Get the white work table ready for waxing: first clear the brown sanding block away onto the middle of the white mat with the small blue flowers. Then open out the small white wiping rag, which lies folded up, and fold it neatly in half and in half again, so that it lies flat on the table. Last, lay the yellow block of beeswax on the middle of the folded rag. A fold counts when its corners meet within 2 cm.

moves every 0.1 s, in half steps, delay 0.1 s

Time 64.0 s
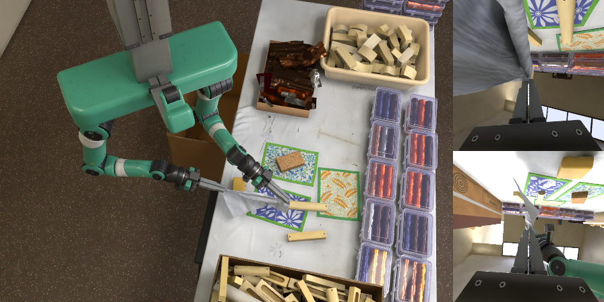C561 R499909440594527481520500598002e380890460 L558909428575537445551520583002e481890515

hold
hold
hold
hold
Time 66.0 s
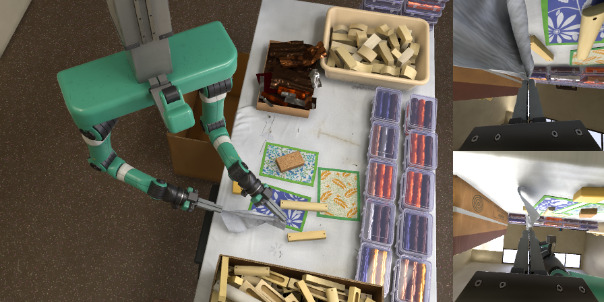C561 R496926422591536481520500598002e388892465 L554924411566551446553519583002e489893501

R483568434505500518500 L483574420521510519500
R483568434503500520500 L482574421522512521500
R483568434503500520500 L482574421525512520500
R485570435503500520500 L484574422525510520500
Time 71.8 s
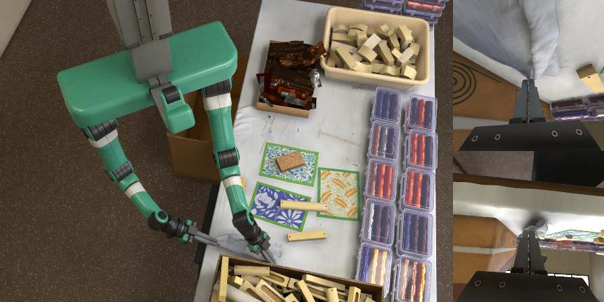C561 R491942403584552483520500598002e399893458 L545947384549576458561504579002e499887470

R513414558498500486500 L520404565463492483500
R513416565496500485500 L521402574464492482500
R511420567497500483500 L523406578467490481500
R514428571497500483500 L526412584469490481500
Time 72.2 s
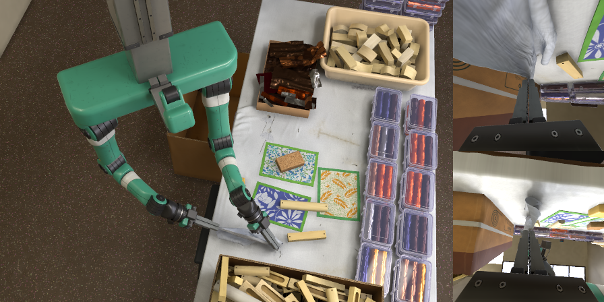C561 R493927413588544482520500598002e392892464 L549931396557561445559516579002e493892490

R515436576497500483500 L529418591474488482500
R516444582496500485500 L531428598479486481500
R516450588498498486500 L535436603485486482500
R517456590498498486500 L537442604491484481500
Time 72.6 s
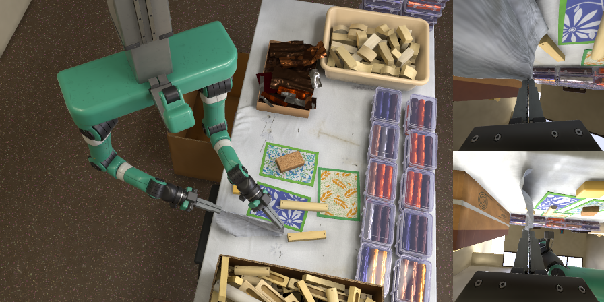C561 R496916426591536480521500598002e383891464 L553918412567546441556522580002e487892506

R516460588499498484500 L536448601495486482500
R508474565498500489500 L528464571498488486500
R503486534 L518482537
R499498509498500499500
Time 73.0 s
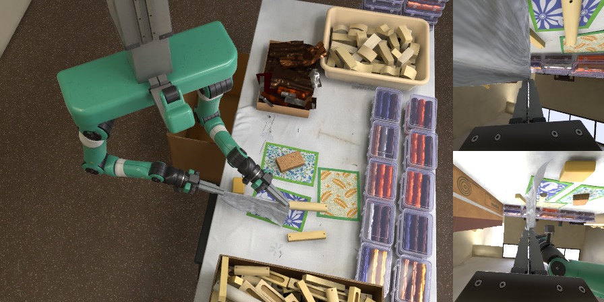C561 R499909440594528480520500598002e380890460 L558910428574538445552520583002e481890514

hold
hold
hold
hold
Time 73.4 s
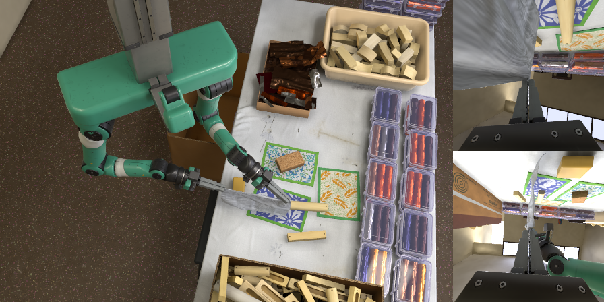C561 R499909441594527481520500598002e380890460 L558909428575538445552519584002e481890514

hold
hold
hold
hold
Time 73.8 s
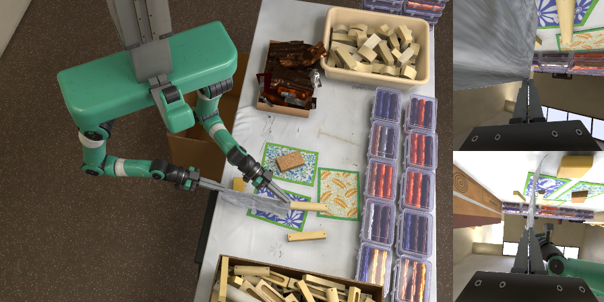C561 R499909441594527481520500598002e380890460 L558909428575538445552519584002e481890514

hold
hold
hold
hold
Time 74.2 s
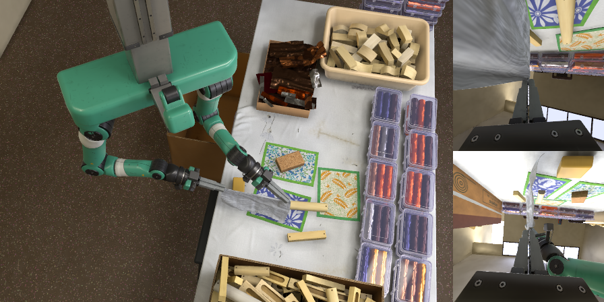C561 R499909441594527481520500598002e380890460 L558909428575538445552519584002e481890514

hold
hold
hold
hold
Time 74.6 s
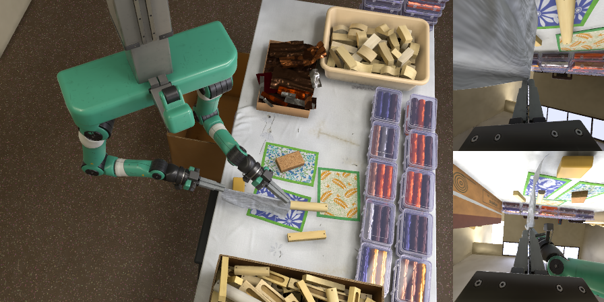C561 R499909441594527481520500598002e380890460 L558909428575538445552519584002e481890514

hold
hold
hold
hold
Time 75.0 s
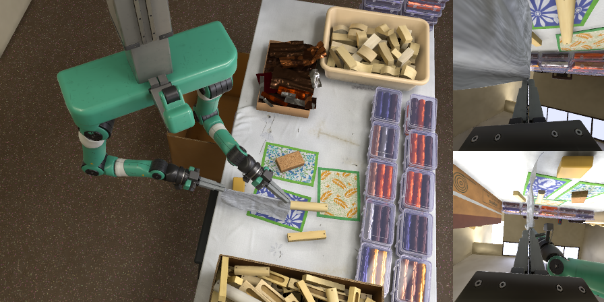C561 R499909441594527481520500598002e380890460 L558909428575538445552519584002e481890514

hold
hold
hold
hold
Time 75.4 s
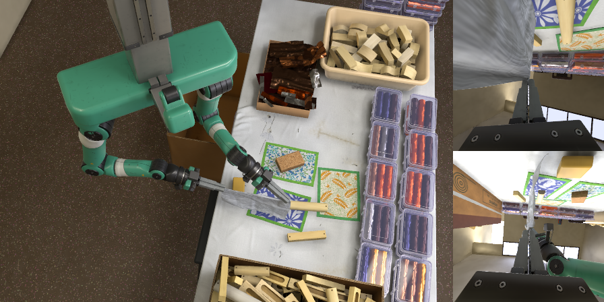C561 R499909441594527481520500598002e380890460 L558909428575538445552519584002e481890514

hold
hold
hold
hold
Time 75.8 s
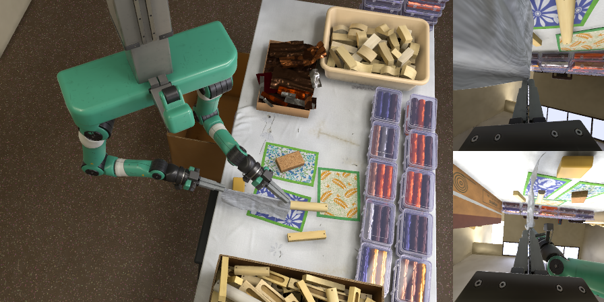C561 R499909441594527481520500598002e380890460 L558909428575538445552519584002e481890514

hold
hold
hold
hold
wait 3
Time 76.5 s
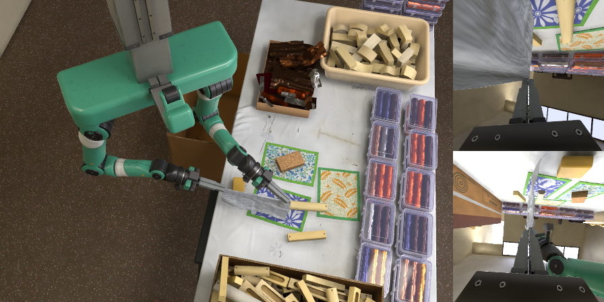C561 R499909441594527481520500598002e380890460 L558909428575538445552519584002e481890514

hold
hold
R486524478500500503500 L501508488505500503500
R478542458 L498516479511500508500
R473558437501500506500 L491530461514500512500
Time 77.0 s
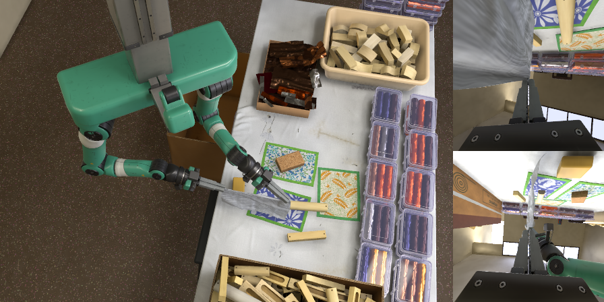C561 R498910439594527481520500598002e380890461 L558910427574540446551519584002e482891513

R474564430501502508500 L486546441505502511500
R476566429502502514500 L483564424499506512500
R478570431503500517500 L483572417502508514500
R480570432503500520500 L484572418510510517500
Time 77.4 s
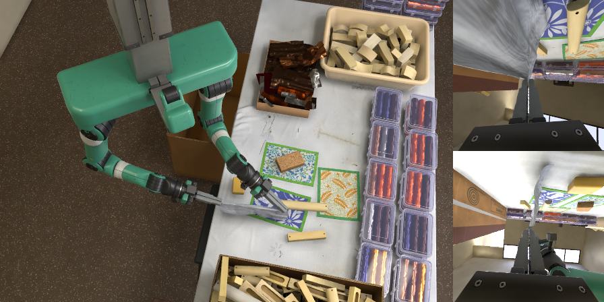C561 R495921428593531481520500598002e384891466 L554919417570547446552520583002e487892505

R480570435503500520500 L486572419516510519500
R480570435503500520500 L488572420519510518500
R480572435503500520500 L488574420522510518500
R481572433505500521500 L488572420523510519500
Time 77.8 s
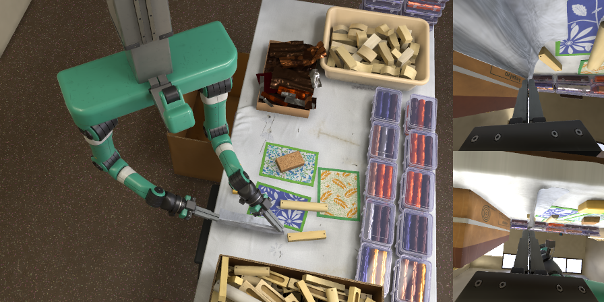C561 R492932416589541482520500598002e392892464 L552931404561559447554518582002e493893491

R480572435505500521500 L488572420523508519500
R480570435505500521500 L487570422525508520500
R481568437505500518500 L488570423528508520500
R483558444504500515500 L490560431529508518500
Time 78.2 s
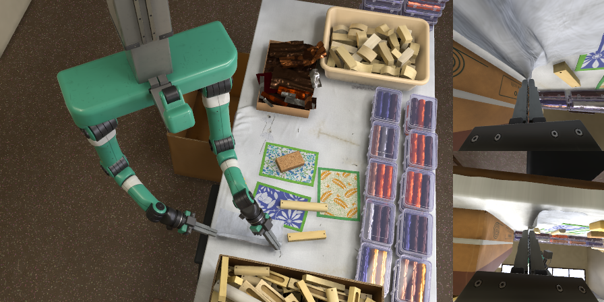C561 R490944405584551483520500598002e400893457 L549944390550573454557513581002e499889473

R485546452 L493544444527504514500
R487530466 L495524462520502509500
L499510480
hold
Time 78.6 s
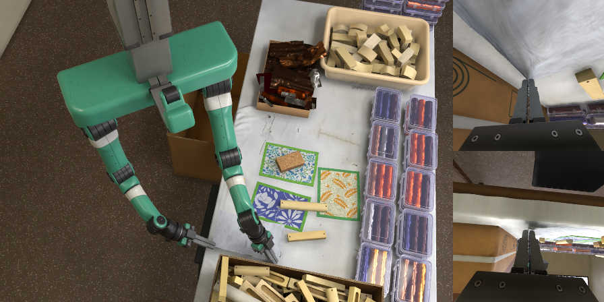C561 R489951397582555484520499598002e404892451 L547952381542583464558505581002e503881458

hold
hold
hold
hold
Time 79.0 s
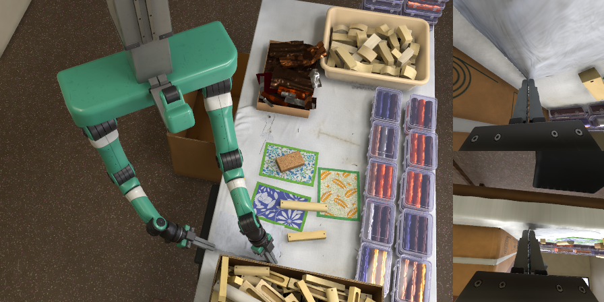C561 R488952397582555484520500598002e404892451 L547952381542584465559505581002e503881457

hold
R488502499499500502500 L498500499500502497500
R483502500 L493498500501504496500
R477504501 L487498501501508496500
R477504501502500501508 L487498498499508494510
R483500496 L492498494499506494508
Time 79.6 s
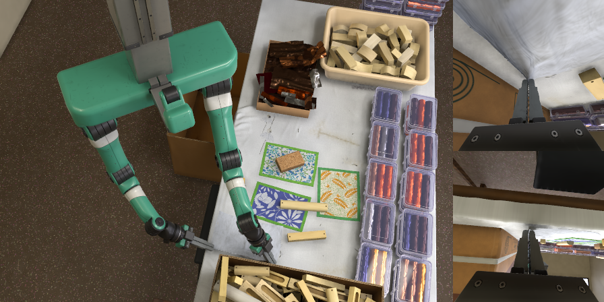C561 R486952397582555483520500598002e403893452 L545952381542583464561504579002e502882459

R489498492502500501513 L497498490500502497512
R496496488 L498496489
R498494489499500502503 L498494489500500500511
R500486490500500510500 L497488490496500499500
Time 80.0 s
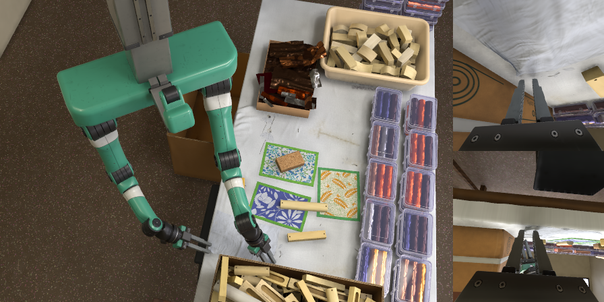C561 R485952396581556484520499598020e403893452 L544952379543582463562503578020e502881458

R499474492502500518505 L497476493490500497506
R501464498494502525500 L500464497482500495500
R500460503486502527500 L502458504477500494500
R500470507486502520500 L501468506
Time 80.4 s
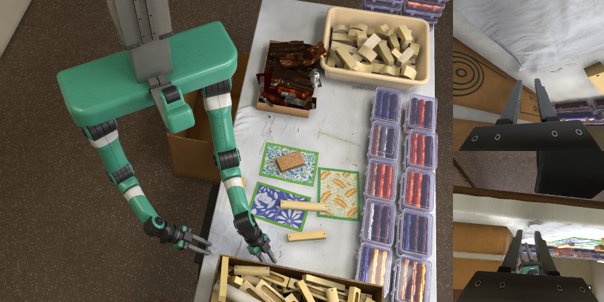C561 R485947395575564482520503598026e403893453 L544947378544579457562507578026e500884463

L501484506
L500496500498500499500
R500500497
hold
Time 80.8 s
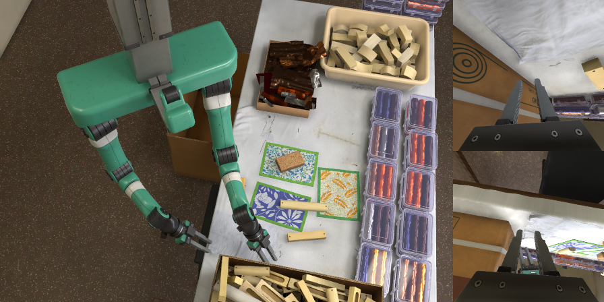C561 R485944395570568479520509597026e402893454 L544944379545576453563511577026e500886466

L500500500
hold
R504502498506506499500 L488504499500498493500
R510508497516514499500 L466512496502494480500
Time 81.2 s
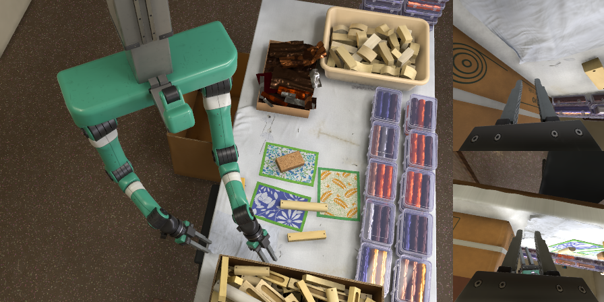C561 R484944395570568479521509597026e402893454 L544944379546575453562510577026e499886466

R512522496522518501500 L453526494507492476500
R508544496522514503500 L461542492516496484500
R504554498515508506500 L481550496518498495500
R503548500 L496546499
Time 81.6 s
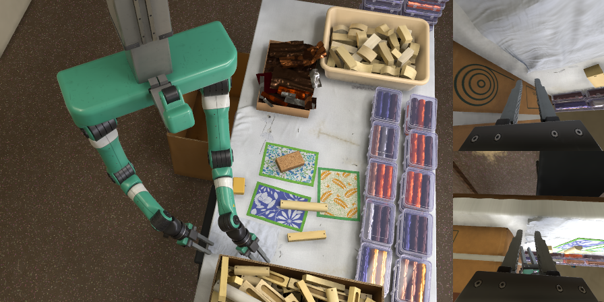C561 R486950394568571481530497595026e405892451 L537950378555573460560498580026e495882459

R502532501 L499532502
R499516504 L501516506
R501506506500498500494 L504504505500500500493
R501504508 L504504508
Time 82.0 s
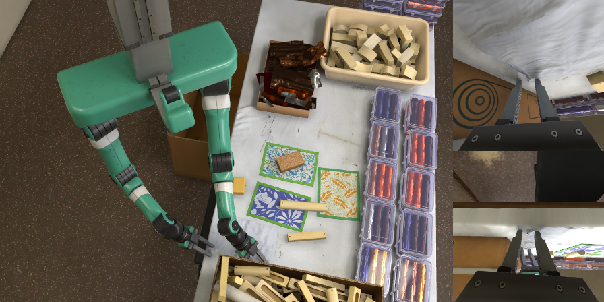C561 R486954394567572481530497595026e406892450 L537954378555574461560497580026e496881456

R503504510500498500487 L506504509502500501487
R502504511500500500500 L506504509
R501504508500500500494 L504504508502500501493
R502504511502500501494 L506504509500500500493
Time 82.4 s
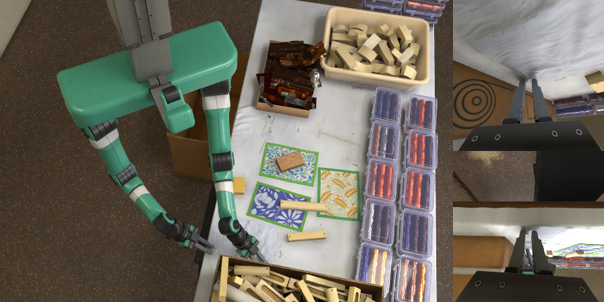C561 R487954396568571482529496595003e406892450 L538954379555574462560496580003e496881457

R501504506500500503505 L503504507500500500505
hold
hold
hold
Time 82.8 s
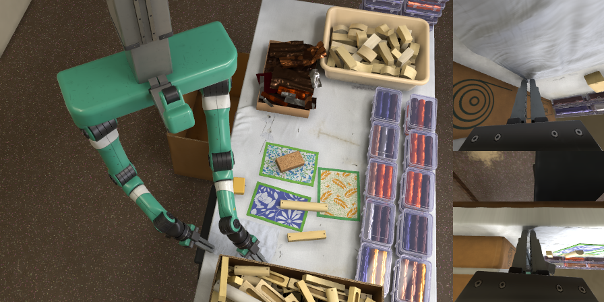C561 R487954396567572482530497595005e406892450 L538954379555574461561496580006e496882458

R499504504500500500495 L501504506502500501495
hold
hold
hold
R499504504
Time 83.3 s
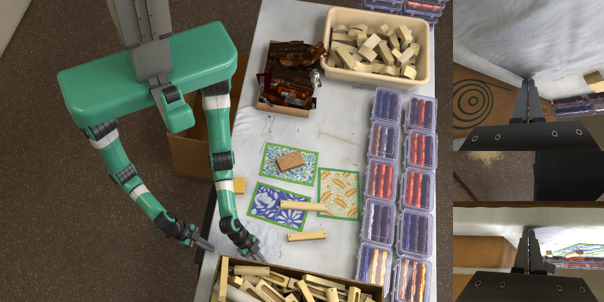C561 R487954396567571481530497595002e406892451 L538954380555574461561496580002e496882458

hold
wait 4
R504476522493498500500 L506478519489498505500
R507448542484498501500 L515452535479496509500
R515430565474498502500 L523434558468494514500
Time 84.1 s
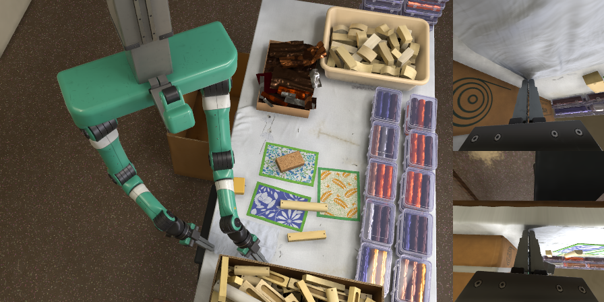C561 R488950399567571479529500596002e403893454 L539951382554573458560502580002e496885464

R519436577467498501500 L529436570465492519500
R522450584461498499500 L533448577465490522500
R523466592457498499500 L536462587469488527500
R523486595457498499500 L539482594475488532500
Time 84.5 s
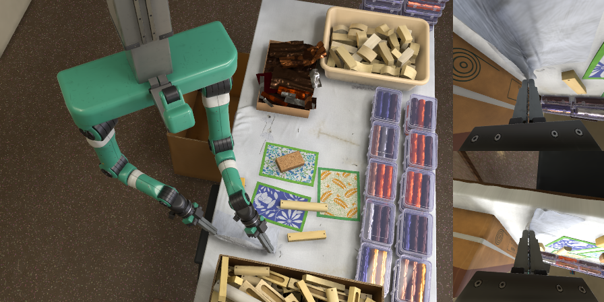C561 R491941414566566465529521593002e394893460 L545941395547571447553525581002e495892485

R525504593457496499500 L542500593480486535500
R522522584461496499500 L537520583484488533500
R519534570467498499500 L532536569486488530500
R513542551476500500500 L523544551489492522500
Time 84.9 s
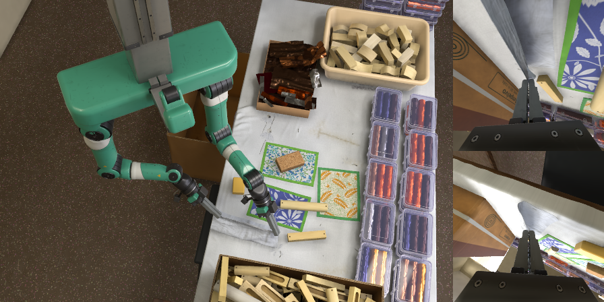C561 R495943429568555451527543586002e395893457 L551943410536573442540544580002e493893495

R509542536483500500500 L518544537492494514500
R503530520 L512530521494496505500
R499518509496500502500 L506516509
hold
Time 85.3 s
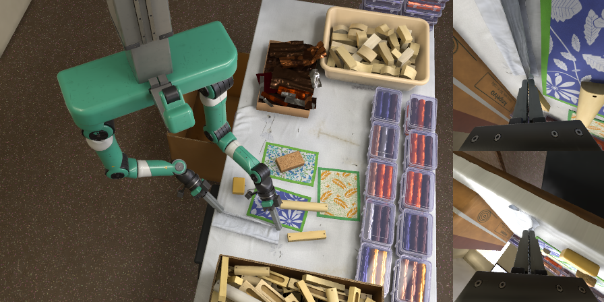C561 R497949434568551448527550583002e400893458 L553949416533573440535550579002e492893496

hold
hold
R498500496 L500500497
R500502497500502500510 L498500499500500500510
R501502498500502500508 L499502502500500500508
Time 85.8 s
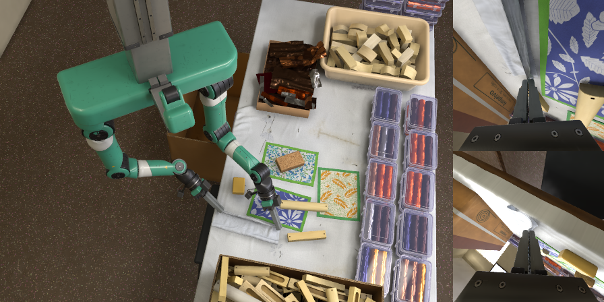C561 R497949435568551448526550583002e400893458 L553950416533573440535550579002e491893496

R500504503500502500516 L502504504500500500516
R503504507 L503504507
R503504510 L505504511
R506498516 L506498516
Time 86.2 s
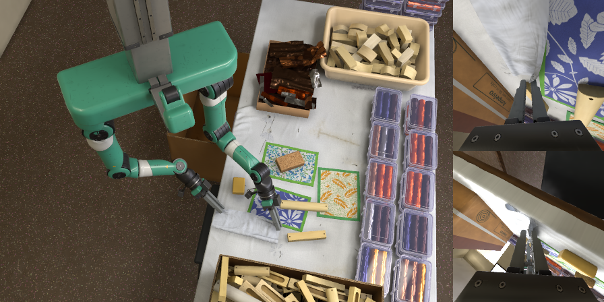C561 R497950435568550447527550582018e401893458 L553950416533573440535550579018e491893497

R506486519 L507486522
R501450513503500495500 L509452519495500494500
R492418501505502489506 L511422513492502487500
R470420484511508481500 L513428506496510478500
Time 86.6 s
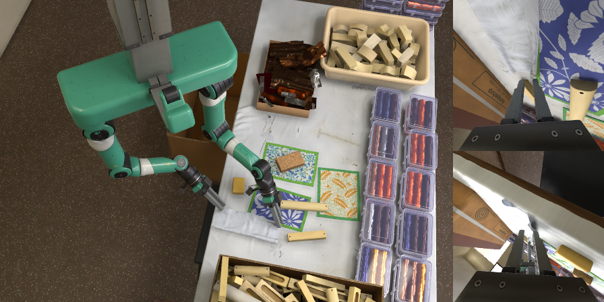C561 R498945438569550447528549583023e399893457 L555945420534571439536551579018e489893499

R449446469515518476507 L515456503506518475503
R429474455520524475500 L520484507512524472500
R415486447522530476508 L523494506515526472500
R404490442525532478500 L523498509518526471500
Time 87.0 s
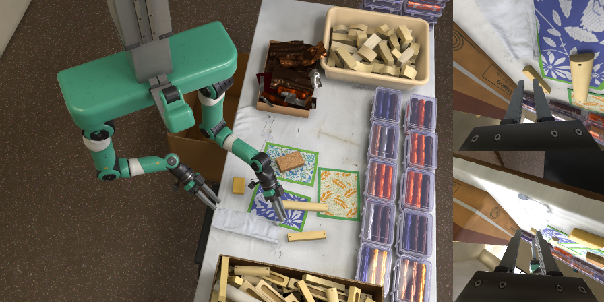C561 R489936433570546445542536583037e386892455 L557938421538568437551542575021e488893499

R398490440523534482509 L526500508518526471500
R391488435524534487500 L527500510518526471500
R388488433522536493509 L527502510517528473500
R386488432522536501500 L527502510515528472503
